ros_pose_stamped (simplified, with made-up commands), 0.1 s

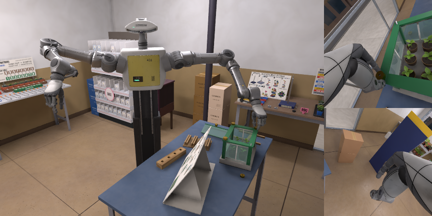R 521 -453 440, 0 0 -100, 98 -21 0, 21, tips 14 24 134, 17 77 136, 7 47 80, -11 43 71. L 369 730 182, 0 0 -100, -99 -12 0, 11, tips 15 -30 134, 17 -68 136, 7 -47 80, -11 -44 71. Base. Camera 1614 0 851, -93 7 -37, 9 100 -2
right_pose: {position: {x: 0.5211, y: -0.4529, z: 0.4402}, orientation: {x: 0.778, y: 0.628, z: 0.001, w: 0.002}}
right_gripper: {position: 0.0213}
right_thumb: {thumb_x: 0.0143, thumb_y: 0.0244, thumb_z: 0.1341}
right_index: {index_x: 0.0168, index_y: 0.0770, index_z: 0.1355}
right_middle: {middle_x: 0.0069, middle_y: 0.0468, middle_z: 0.0803}
right_ring: {ring_x: -0.0107, ring_y: 0.0434, ring_z: 0.0714}
left_pose: {position: {x: 0.3691, y: 0.7295, z: 0.1820}, orientation: {x: 0.747, y: -0.665, z: 0.001, w: 0.001}}
left_gripper: {position: 0.0114}
left_thumb: {thumb_x: 0.0152, thumb_y: -0.0300, thumb_z: 0.1344}
left_index: {index_x: 0.0166, index_y: -0.0678, index_z: 0.1364}
left_middle: {middle_x: 0.0066, middle_y: -0.0473, middle_z: 0.0804}
left_ring: {ring_x: -0.0110, ring_y: -0.0436, ring_z: 0.0709}
base: {forward: 0.0000, left: 0.0000, turn_left: 0.000}

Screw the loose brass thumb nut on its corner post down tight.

right_pose: {position: {x: 0.5210, y: -0.4526, z: 0.4404}, orientation: {x: 0.778, y: 0.628, z: 0.000, w: 0.002}}
right_gripper: {position: 0.0211}
right_thumb: {thumb_x: 0.0139, thumb_y: 0.0241, thumb_z: 0.1341}
right_index: {index_x: 0.0164, index_y: 0.0773, index_z: 0.1355}
right_middle: {middle_x: 0.0067, middle_y: 0.0469, middle_z: 0.0801}
left_pose: {position: {x: 0.3683, y: 0.7296, z: 0.1810}, orientation: {x: 0.737, y: -0.676, z: 0.001, w: 0.002}}
left_gripper: {position: 0.0000}
left_thumb: {thumb_x: 0.0182, thumb_y: -0.0573, thumb_z: 0.1249}
left_index: {index_x: 0.0211, index_y: -0.0434, index_z: 0.1258}
left_middle: {middle_x: 0.0066, middle_y: -0.0473, middle_z: 0.0774}
left_ring: {ring_x: -0.0110, ring_y: -0.0436, ring_z: 0.0684}
base: {forward: 0.0001, left: 0.0000, turn_left: 0.000}
